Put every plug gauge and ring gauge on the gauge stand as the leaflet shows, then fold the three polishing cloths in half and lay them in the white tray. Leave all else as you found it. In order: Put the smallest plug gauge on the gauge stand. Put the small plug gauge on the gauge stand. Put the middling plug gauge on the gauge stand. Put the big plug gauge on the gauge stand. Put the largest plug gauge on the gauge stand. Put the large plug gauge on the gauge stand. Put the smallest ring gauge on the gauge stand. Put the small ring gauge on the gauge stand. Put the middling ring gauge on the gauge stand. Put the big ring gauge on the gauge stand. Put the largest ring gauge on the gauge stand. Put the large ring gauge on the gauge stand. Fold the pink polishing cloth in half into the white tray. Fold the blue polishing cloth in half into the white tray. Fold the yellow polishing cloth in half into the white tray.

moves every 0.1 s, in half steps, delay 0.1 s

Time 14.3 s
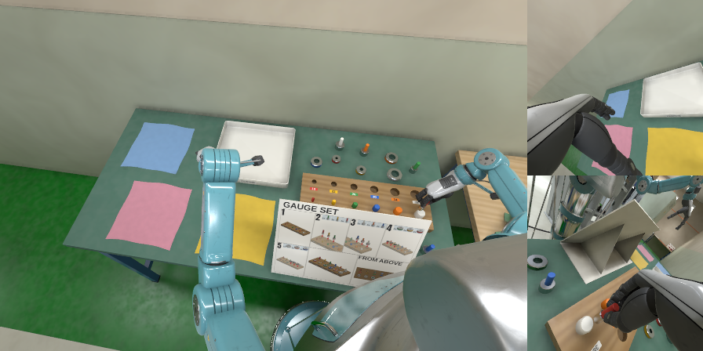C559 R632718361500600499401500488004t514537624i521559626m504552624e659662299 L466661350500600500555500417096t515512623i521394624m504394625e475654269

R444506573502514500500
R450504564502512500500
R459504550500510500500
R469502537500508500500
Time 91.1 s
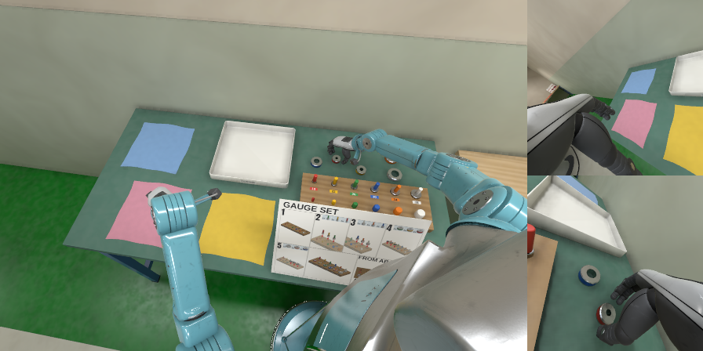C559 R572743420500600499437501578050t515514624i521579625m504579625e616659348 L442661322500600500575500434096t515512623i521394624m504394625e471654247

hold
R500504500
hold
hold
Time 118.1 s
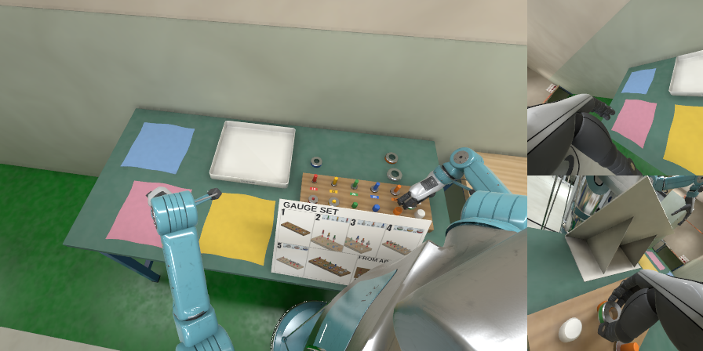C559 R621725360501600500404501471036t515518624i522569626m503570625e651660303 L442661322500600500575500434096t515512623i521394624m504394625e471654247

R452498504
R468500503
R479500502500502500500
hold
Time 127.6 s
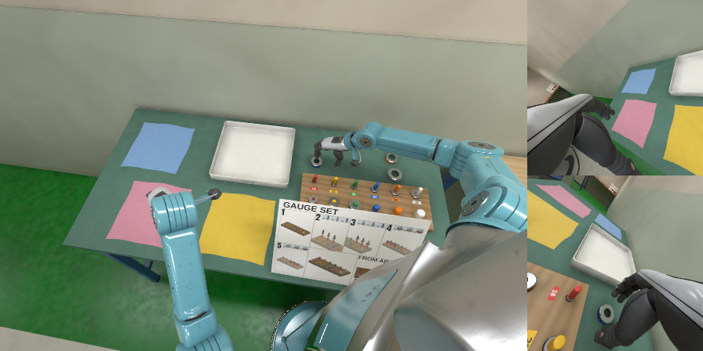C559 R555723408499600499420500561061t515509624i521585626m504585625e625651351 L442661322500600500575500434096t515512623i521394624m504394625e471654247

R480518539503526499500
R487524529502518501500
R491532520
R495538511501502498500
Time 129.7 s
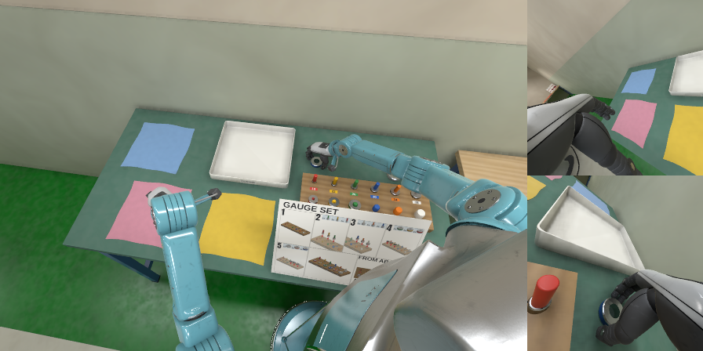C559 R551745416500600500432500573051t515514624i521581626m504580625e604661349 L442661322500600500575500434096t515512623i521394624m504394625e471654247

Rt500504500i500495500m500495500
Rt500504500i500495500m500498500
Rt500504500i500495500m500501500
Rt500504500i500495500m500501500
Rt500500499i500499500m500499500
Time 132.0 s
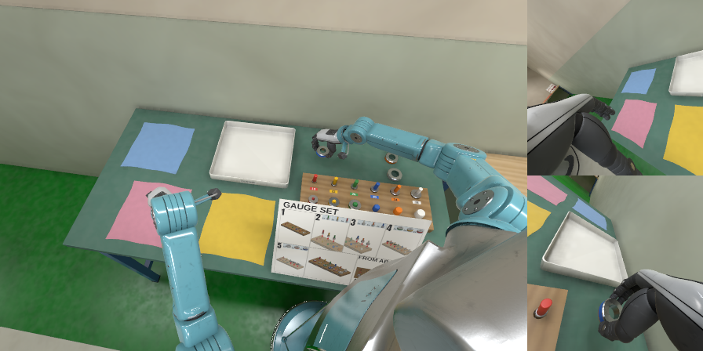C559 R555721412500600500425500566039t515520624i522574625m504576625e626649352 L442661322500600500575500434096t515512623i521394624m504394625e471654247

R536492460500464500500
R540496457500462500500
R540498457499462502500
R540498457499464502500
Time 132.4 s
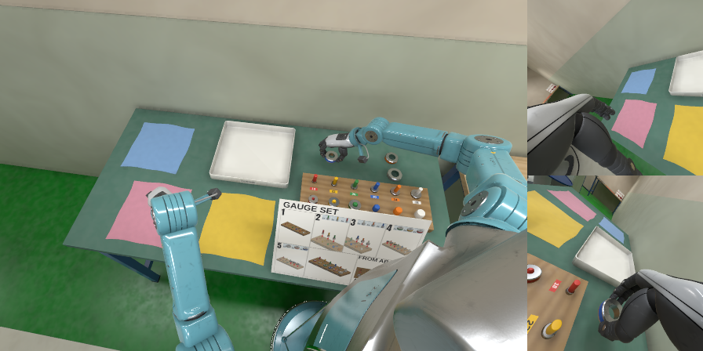C559 R563720403500600501410500543039t515520624i522574625m504576625e635641351 L442661322500600500575500434096t515512623i521394624m504394625e471654247

R538498456500464500500
R540500452498464499500
R547500447498464499500
R554500437500464500500
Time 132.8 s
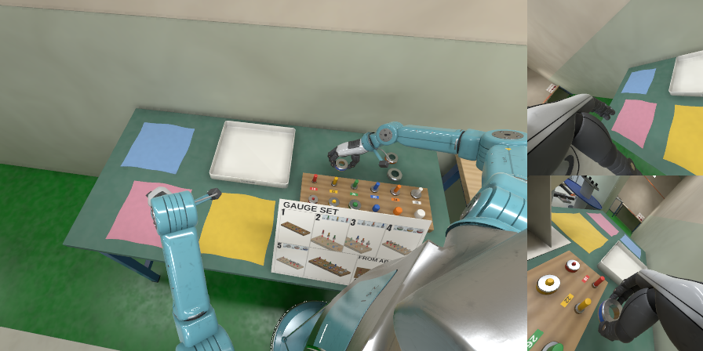C559 R571720393499600500402499518039t515520624i522574625m504576625e641635349 L442661322500600500575500434096t515512623i521394624m504394625e471654247

R558502428500466500500
R562504423500468500500
R564506419500468500500
R565508418498468499500
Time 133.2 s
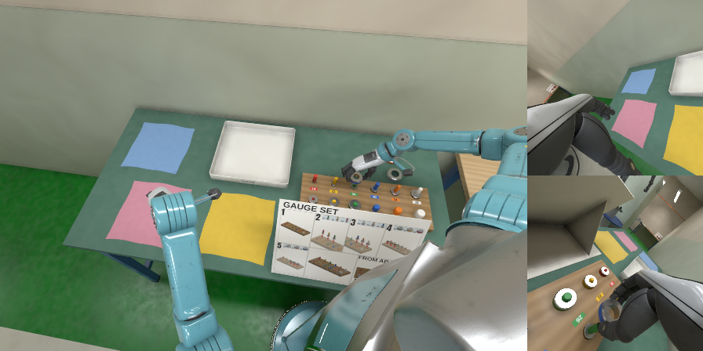C559 R584720378499600501400499494039t515520624i522574625m504575625e650628344 L442661322500600500575500434096t515512623i521394624m504394625e471654247

R564512424498472499500
R562520434501478498500e538528432
R548530449501486498500e528538436
R534536465e511536457
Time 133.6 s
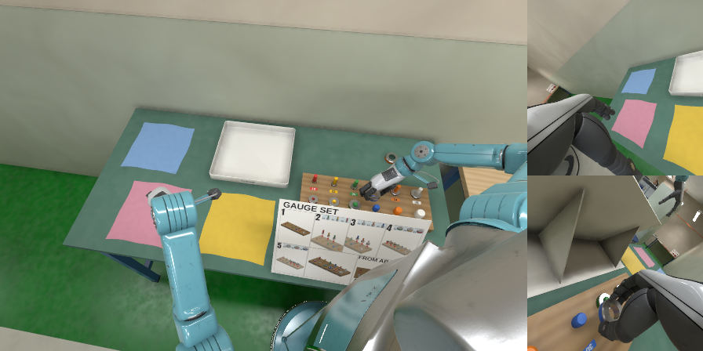C559 R597724363499600501403499475039t515520624i522574625m504575625e658632330 L442661322500600500575500434096t515512623i521394624m504394625e471654247

R517532483498498499500e499526482
R504526495e495516497
R500514500
hold
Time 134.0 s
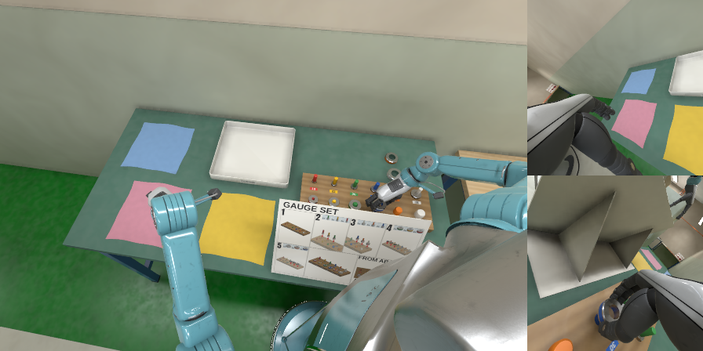C559 R600730359499600500404499474039t515520624i522574625m504575625e657636328 L442661322500600500575500434096t515512623i521394624m504394625e471654247

hold
R500502500502500501500
R502504501503500499500
R502504501
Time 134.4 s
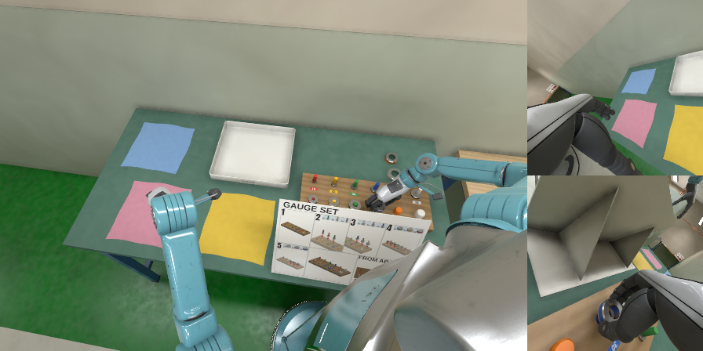C559 R600731360500600501404500474039t515520624i522574625m504575625e657637328 L442661322500600500575500434096t515512623i521394624m504394625e471654247

R500506500
R500508500
R500510500
R500512500
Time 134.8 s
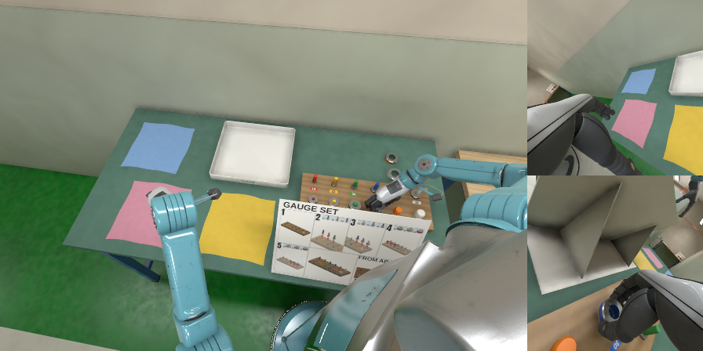C559 R600732360500600501404500474039t515520624i522574625m504575625e657638328 L442661322500600500575500434096t515512623i521394624m504394625e471654247

R500514500
R500516500
R498516499
R500512500
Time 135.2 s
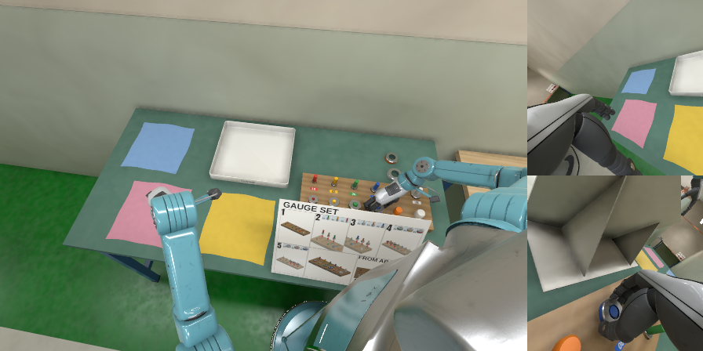C559 R600736360500600501404500474039t515520624i522574625m504575625e656641328 L442661322500600500575500434096t515512623i521394624m504394625e471654247

hold
R500502500
R500502500
R500502500
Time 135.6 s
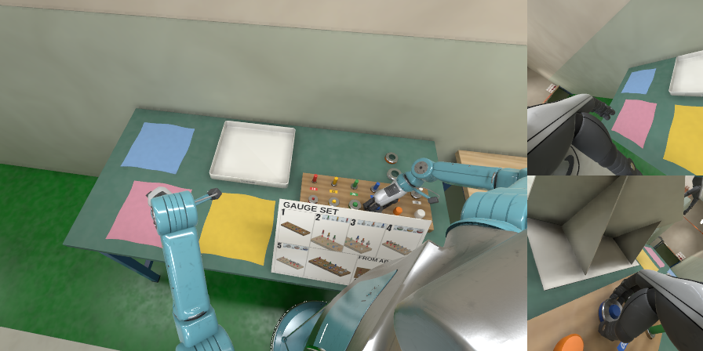C559 R600737360500600501404500474039t515520624i522574625m504575625e655642327 L442661322500600500575500434096t515512623i521394624m504394625e471654247

hold
hold
R500500500t502514497i499491498m500495498
Rt501505500i500497500m500498500
Rt500499500i500501500m500501500
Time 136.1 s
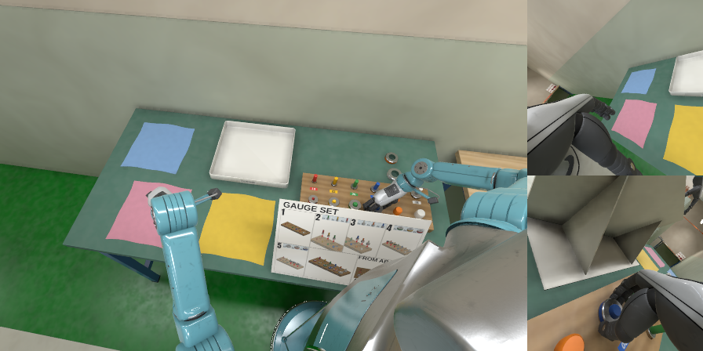C559 R600737360500600501404500474040t516520624i521574625m504575625e655642327 L442661322500600500575500434096t515512623i521394624m504394625e471654247

Rt499499500i500501500m500502500
Rt499499500i500502500m500502500
Rt500498500i500502500m500503500
Rt500494500i500506500m500505500
Rt500494500i500506500
hold
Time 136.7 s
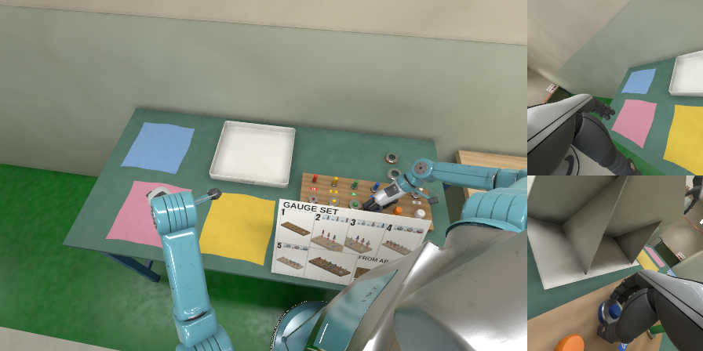C559 R600737360500600501404500474050t515514624i522579626m504581625e655642327 L442661322500600500575500434096t515512623i521394624m504394625e471654247

hold
hold
hold
R500482500t500501500i499499500m500499500
R500462500
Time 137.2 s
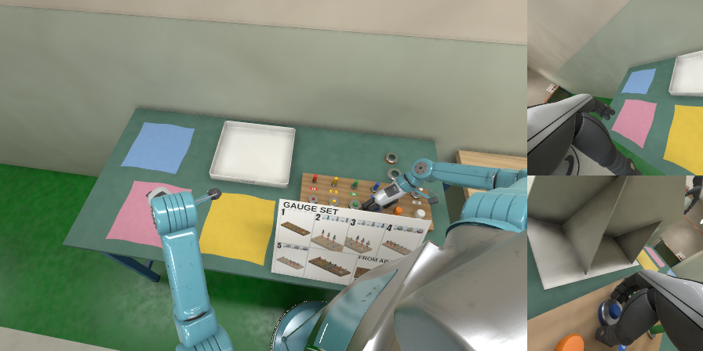C559 R600736360500600501404500474055t515512624i521582626m504582625e656641327 L442661322500600500575500434096t515512623i521394624m504394625e471654247

R500444500
R503438503t500497500i500503500m500503500
R513450519499510502500t500492500i500508500m500508500e517482482
R523466535499520502500e512506468
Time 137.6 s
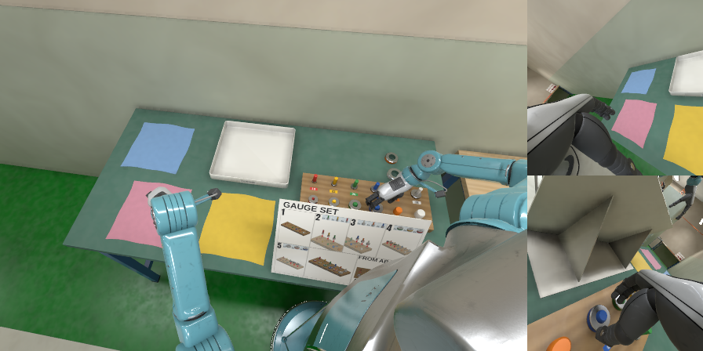C559 R600725360500600501403500474057t515511624i521583626m504583625e659634327 L442661322500600500575500434096t515512623i521394624m504394625e471654247

R536478552500530500500e505524465
R543486564500534500500e496538470
R545492569500536500500e491536481
R546496568498538499500
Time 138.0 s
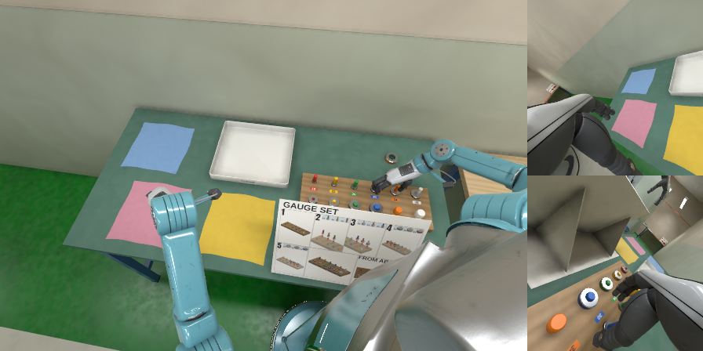C559 R609721374499600501400499500069t515505624i521589626m504589625e659640320 L442661322500600500575500434096t515512623i521394624m504394625e471654247

R544500562498538499500
R539502558500538500500
R538504555502538501500
R537506553501538498500
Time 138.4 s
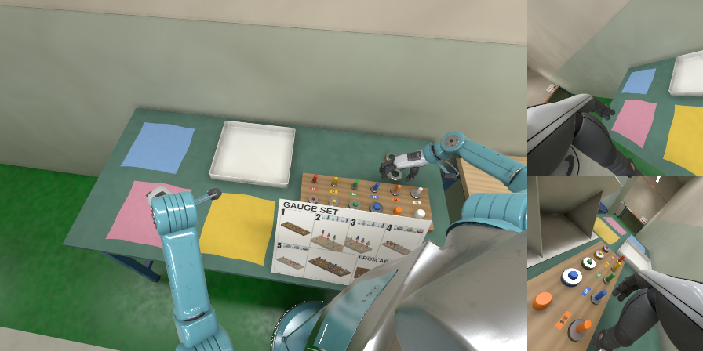C559 R618721387499600500404499528069t515505624i521589626m504589625e658642321 L442661322500600500575500434096t515512623i521394624m504394625e471653247

R536508550501536498500
R535510549501536498500
R529514542500532500500e491504514
R525518531500528500500
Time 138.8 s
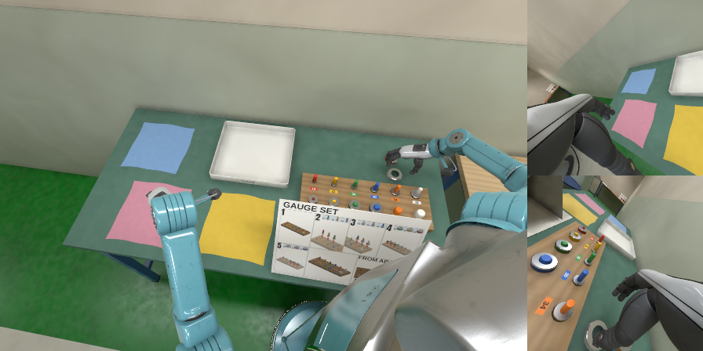C559 R626723397499600500414500551069t515505624i521589626m504589625e656644324 L442661322500600500575500434096t515512623i521394624m504394625e471654247

R518524524500518500500
R510532516501508498500
R505540509
R503544503502502501500
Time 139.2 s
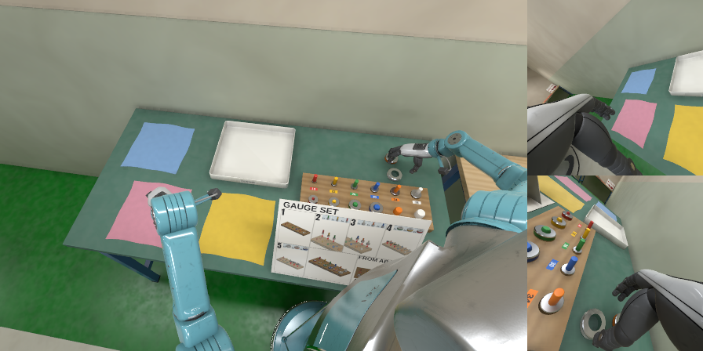C559 R628730400500600500419500559069t515505624i521589626m504589625e652648327 L442661322500600500575500434096t515512623i521394624m504394625e471654247

R502546501
R500546500
R500546500
R500544500
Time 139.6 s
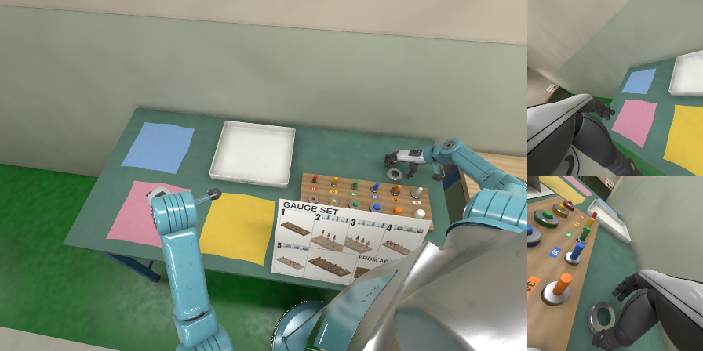C559 R628738401499600500419499559069t515505624i521589626m504589625e647653328 L442661322500600500575500434096t515512623i521394624m504394625e471654247

R498534499
R500520500
R500510500
hold
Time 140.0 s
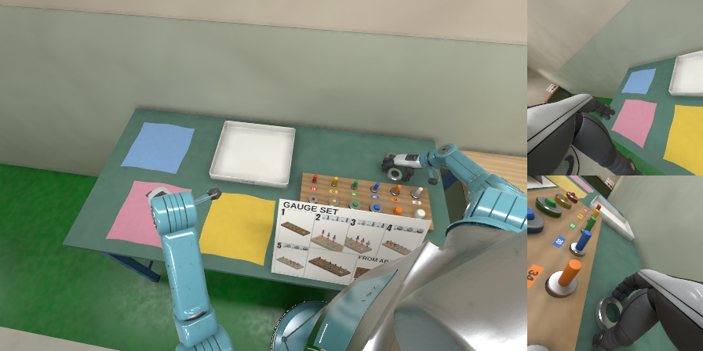C559 R628745400499600501419499559069t515505624i521589626m504589625e641658330 L442661322500600500575500434096t515512623i521394624m504394625e471654247

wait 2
Rt500505500i500496500m500495500
hold
Rt500505500i500496500m500495500
Rt500504500i500496500m500495500
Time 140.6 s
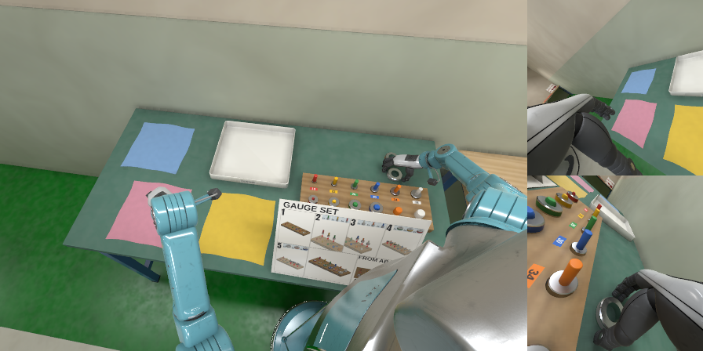C559 R628745401499600501419499559062t515509624i521586626m504585625e640658330 L442661322500600500575500434096t515512623i521394624m504394625e471654247

Rt500504500i500496500m500495500
Rt500504500i500496500m500495500
Rt500504500i500495500m500495500
Rt500499500i500495500m500495500
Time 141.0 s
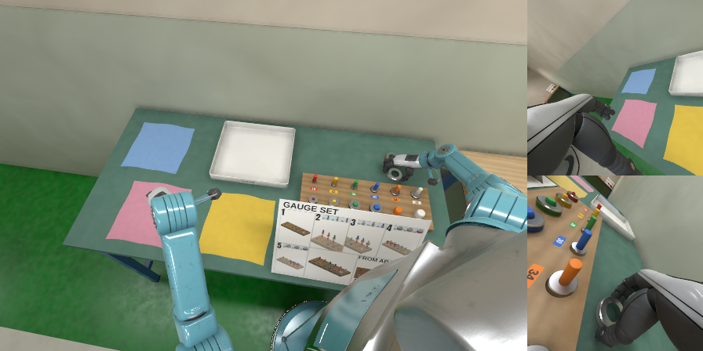C559 R628745401499600501419499559053t515512624i521581626m504580626e641658330 L442661322500600500575500434096t515512623i521394624m504394625e471654247

Ri500495500m500500499
Rt500503500i500498500m500498500
Rt500512499i500495499m500497499
Rt501520497i500491498m500494499
Rt501521497i500488498m500493498
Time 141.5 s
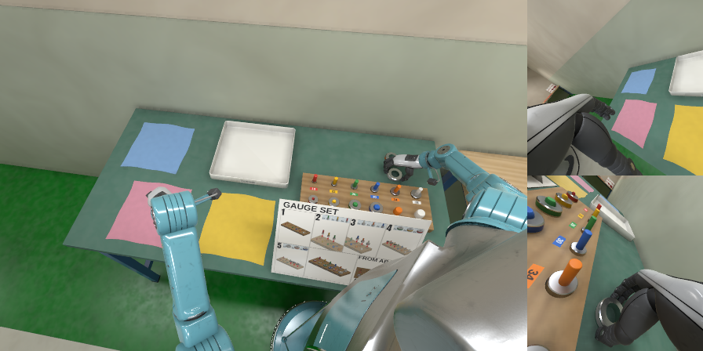C559 R628745401499600500419499559050t515513624i521577625m504578625e641658330 L442661322500600500575500434096t515512623i521394624m504394625e471654247

Rt501521496i500487498m500491498
hold
hold
R500484500
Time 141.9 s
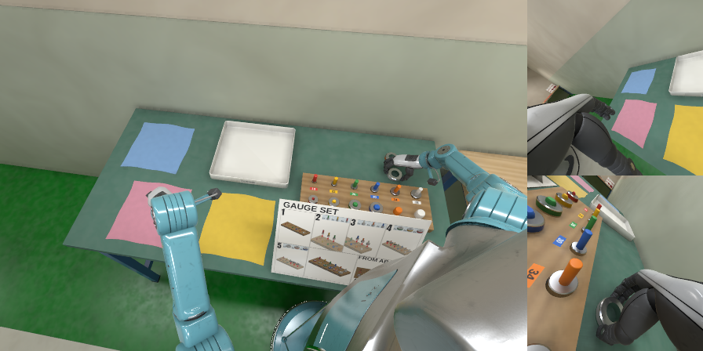C559 R628745401499600501419499559048t515514624i521577625m504578625e640658330 L442661322500600500575500434096t515512623i521394624m504394625e471654247

R500466500
R502446501
R500432500e551452486
R499424497
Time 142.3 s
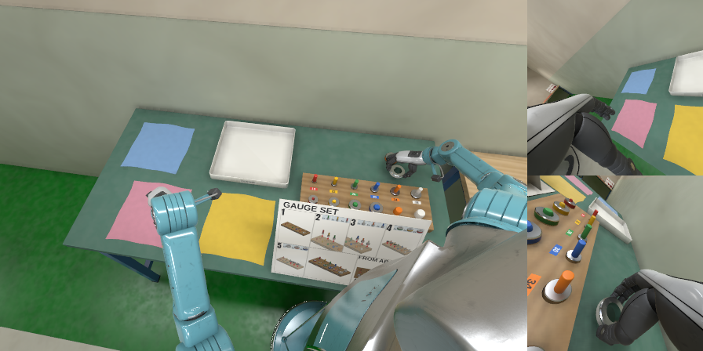C559 R629737401499600501419499559048t515514624i521577625m504578625e646655328 L442661322500600500575500434096t515512623i521394624m504394625e471654247

R499426493500498500500
R501438483500492500500
R504452473500484500500
R508468464500476500500
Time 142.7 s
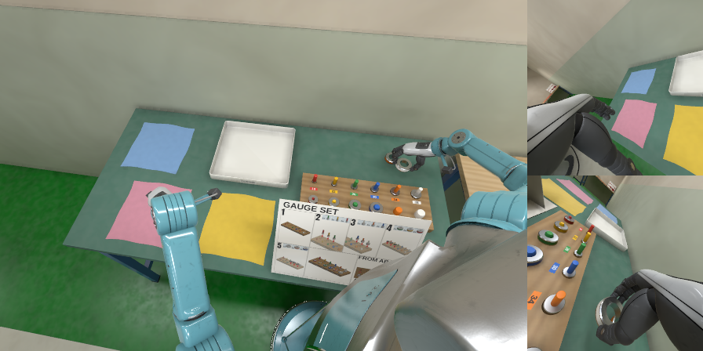C559 R629722397500600501416499554048t515514624i521577625m504578625e657642323 L442661322500600500575500434096t515512623i521394624m504394625e471653247

R509480458498470499500
R509490451498466499500
R509496447500464500500
R510498445499464502500
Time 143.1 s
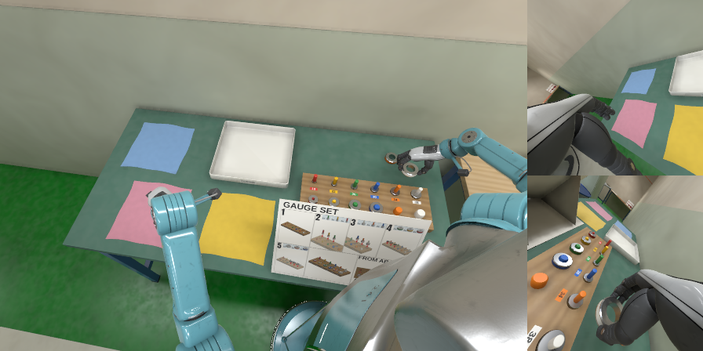C559 R631719387500600500405500533048t515514624i521577625m504578625e660641318 L442661322500600500575500434096t515512623i521394624m504394625e471653247

R510498445498466499500
R513500440498466499500e505510469
R514502432500464500500e500524456
R517504424500464500500e498530448
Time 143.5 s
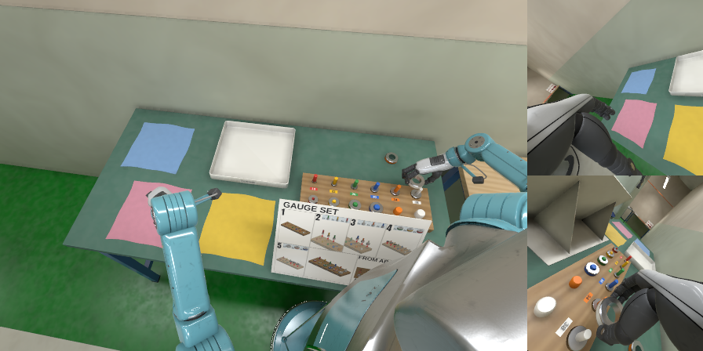C559 R633719374500600500400500507048t515514624i521577625m504578625e661643311 L442661322500600500575500434096t515512623i521394624m504394625e471654247

R519506421498466499500e497528446
R517512424498470499500e495524449
R514520432500476500500
R508532449500484500500
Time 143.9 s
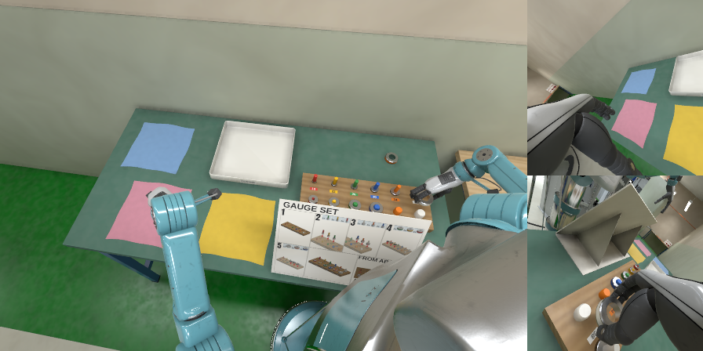C559 R637722358500600500401500485048t515514624i521577625m504578625e660648300 L442661322500600500575500434096t515512623i521394624m504394625e471654247

R505540465498492499500
R501536483
R500524496
R500512500
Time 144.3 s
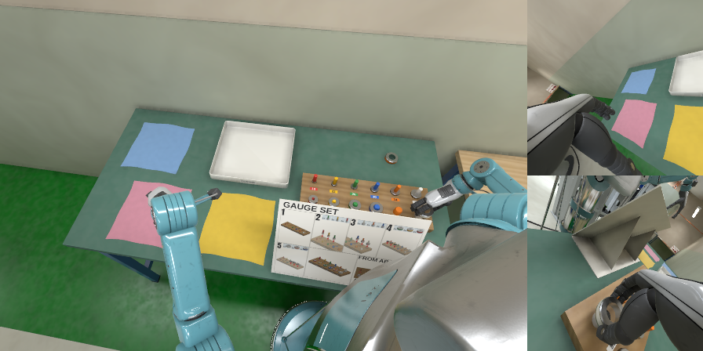C559 R638729353501600500402500481048t515514624i521577625m504578625e658650299 L442661322500600500575500434096t515512623i521394624m504394625e471654247

R500504500500500500500
hold
hold
R500500500
R500502500501500503500
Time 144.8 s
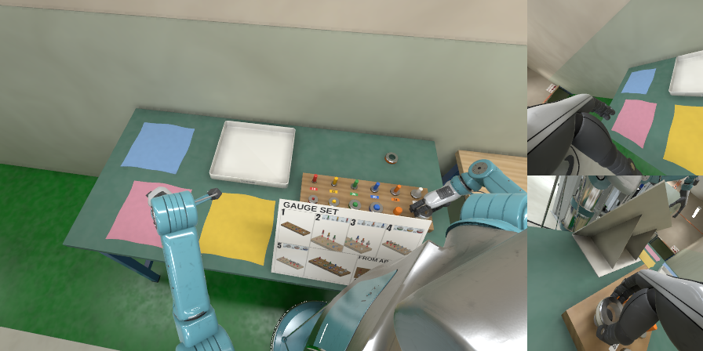C559 R638730353500600500402500481048t515514624i521577625m504578625e658651299 L442661322500600500575500434096t515512623i521394624m504394625e471654247

R500504500
R500506500
R499508502
R499510502
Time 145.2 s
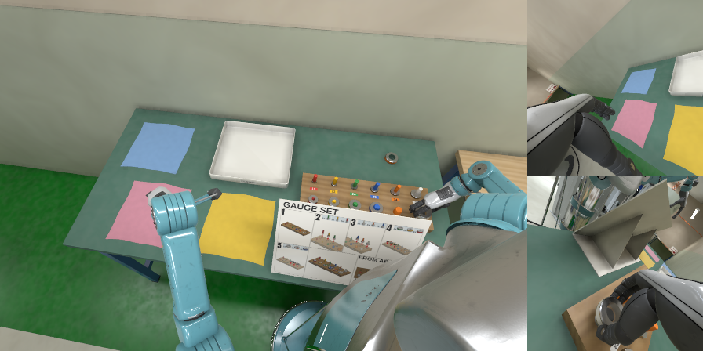C559 R638731353499600500402499481048t515514624i521577625m504578625e658652299 L442661322500600500575500434096t515512623i521394624m504394625e471654247

R500512500
R501514498
R500514500
R500516500
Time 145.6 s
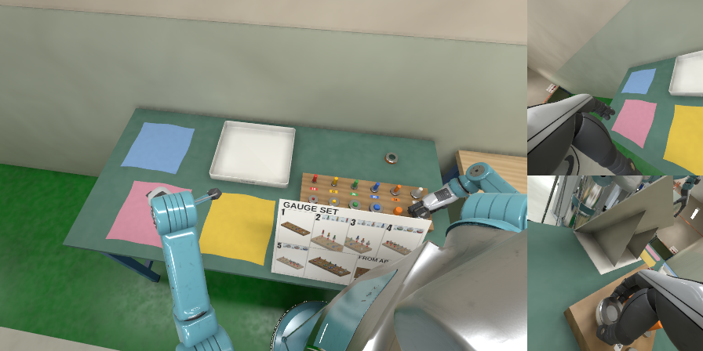C559 R638735353499600500402499481048t515514624i521577625m504578625e656653300 L442661322500600500575500434096t515512623i521394624m504394625e471654247

R500512500
R500508500
R500504500
R500504500
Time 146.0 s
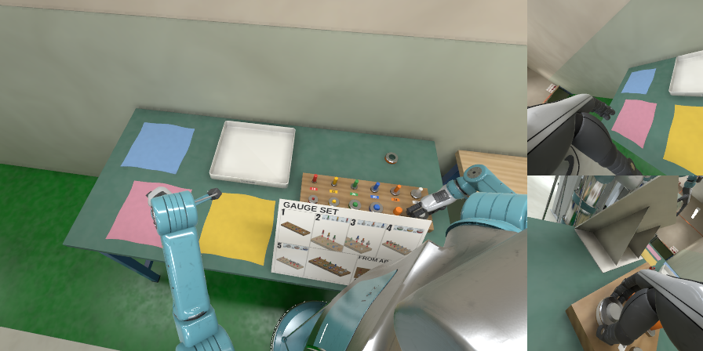C559 R638737353499600500402499481048t515514624i521577625m504578625e655654301 L442661322500600500575500434096t515512623i521394624m504394625e471654247

hold
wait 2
Rt501511499i499493499m501495499
R500500500t501500500i500499500m500499500
Rt500499500i500501500m500501500
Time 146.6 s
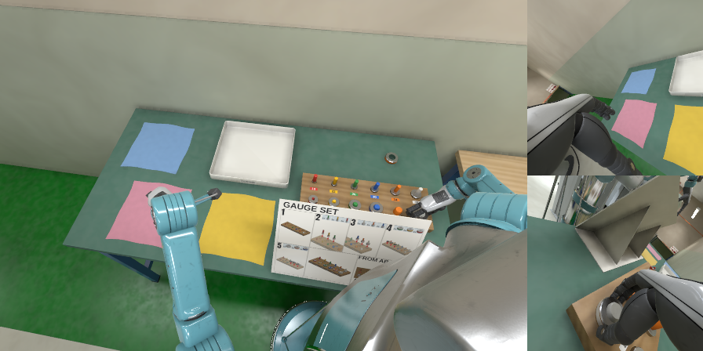C559 R638737353499600500402499481049t516513624i521577625m504578625e655655301 L442661322500600500575500434096t515512623i521394624m504394625e471654247

Rt500499500i500502500m500502500
Rt500499500i500502500m500503500
Rt500498500i500503500m500503500
Rt499493500i500508500m500507500
Rt499495500i500507500
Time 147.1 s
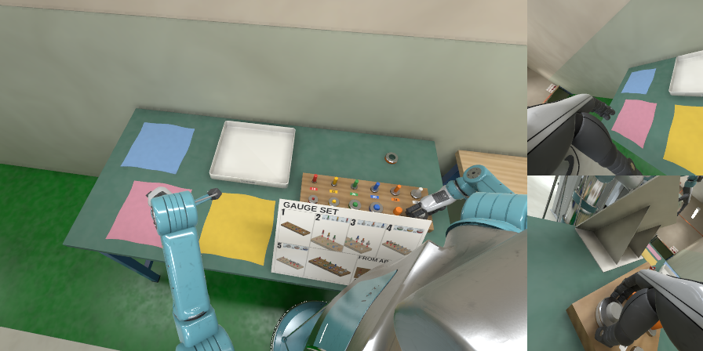C559 R638737353499600500402499481058t516509624i521582625m504583625e655655301 L442661322500600500575500434096t515512623i521394624m504394625e471654247

hold
hold
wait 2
R500482500t500501500m500499500
R500462500
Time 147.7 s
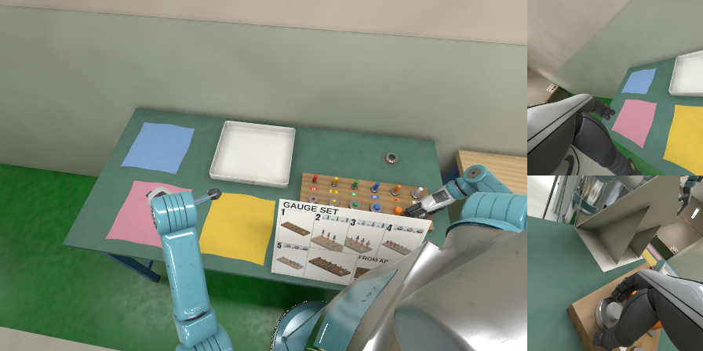C559 R638737353499600500402499481065t515506624i521587625m504587625e656654301 L442661322500600500575500434096t515512623i521394624m504394625e471654247

R500446500
R498440504t500499500i500501500m500501500
R497450516500508500500
R495466529500518500500
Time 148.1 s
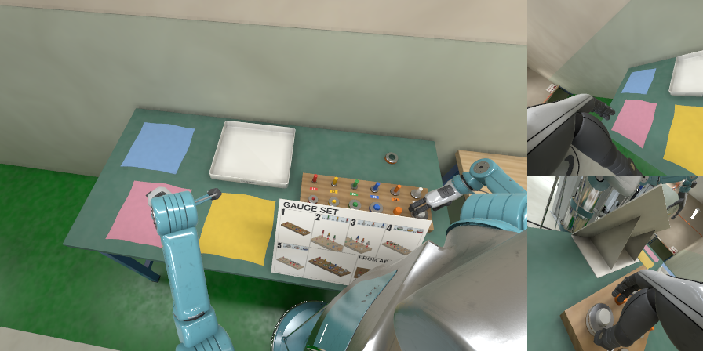C559 R637725354500600500402500482065t515507624i521587625m504587625e659649298 L442661322500600500575500434096t515512623i521394624m504394625e471654247

R496482542500528500500
R494490555500534500500
R493492558500536500500
R492494560500536500500
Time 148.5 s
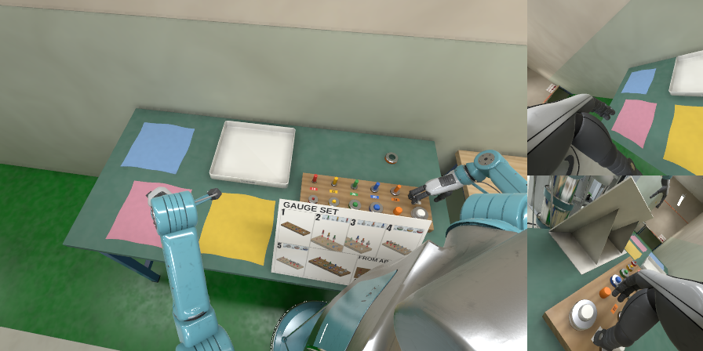C559 R636722364500600500400500503066t515506624i521587625m504587625e658650301 L442661322500600500575500434096t515512623i521394624m504394625e471654247

R492494560500536500500
R495496559500538500500e494502522
R495498559501538498500
R493500558501536498500
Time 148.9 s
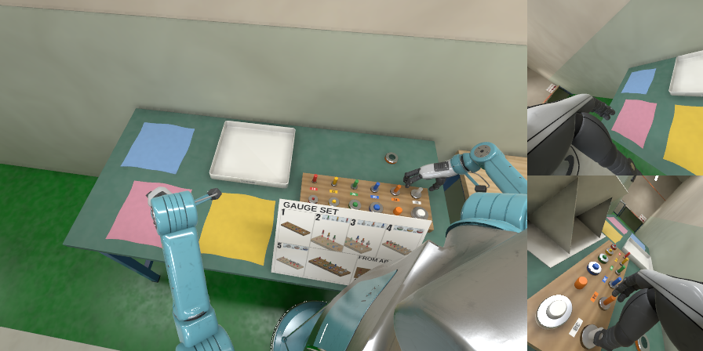C559 R635721377500600500405500530066t515506624i521587625m504587625e657651306 L442661322500600500575500434096t515512623i521394624m504394625e471653247

R493502558500536500500
R494504557502536501500
R494506555502536501500
R494508555500536500500
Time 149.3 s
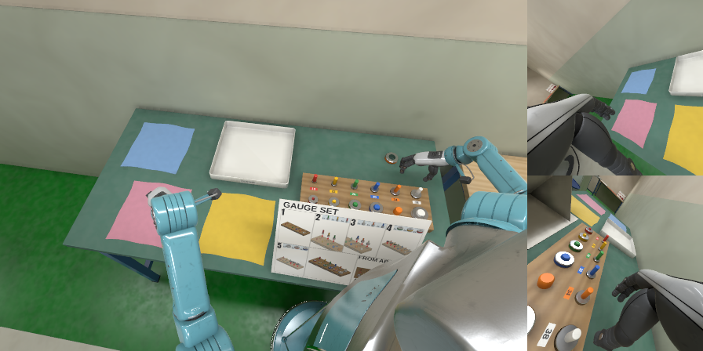C559 R633721389500600500416500555066t515506624i521587625m504587625e654653311 L442661322500600500575500434096t515512623i521394624m504394625e471654247

R493508554501536498500
R494510555501536498500
R494512555500538500500
R494512557500538500500
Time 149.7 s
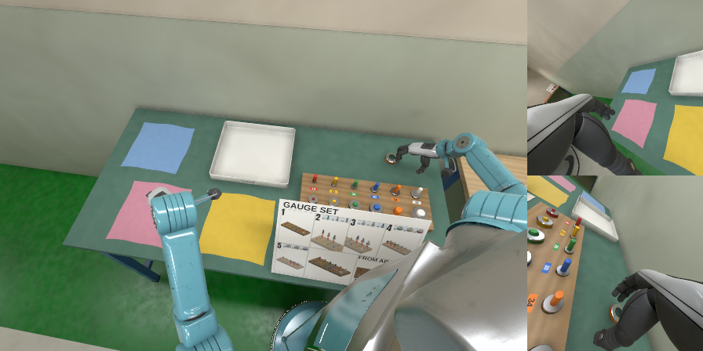C559 R632723401500600499434501575066t515506624i521587625m504587625e651655318 L442661322500600500575500434096t515512623i521394624m504394625e471654247

R492512556503536499500
R493510554503536499500
R494510550500536500500
R496512547500532500500
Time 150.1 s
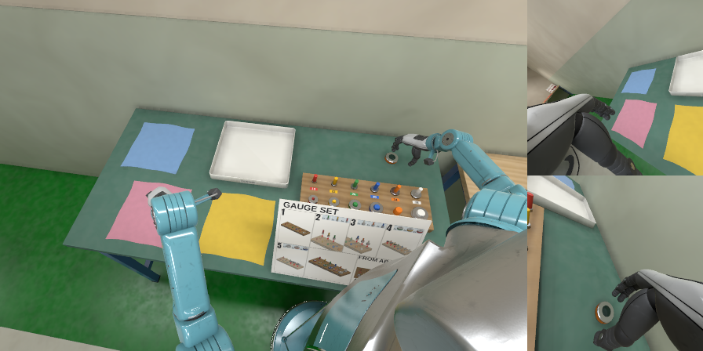C559 R631726412500600500457500590066t515506624i521587625m504587625e646657325 L442661322500600500575500434096t515512623i521394624m504394625e471654247

R496514538500528500500
R497516525501522498500
R499526517501512498500
R499538513
